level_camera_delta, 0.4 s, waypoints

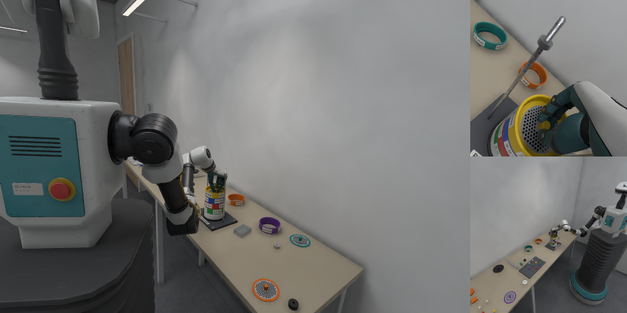R -66 451 1031, 1 100 3, 69 -3 73, 7, tips 14 35 125, 24 57 126, 6 57 125, -10 43 56, -22 42 51. Base. Camera 609, 2 26 97, 100 -7 0

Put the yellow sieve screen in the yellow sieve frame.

R510461503500500500546t501473500i499524500m500529500r500498506l500499503 B500500500
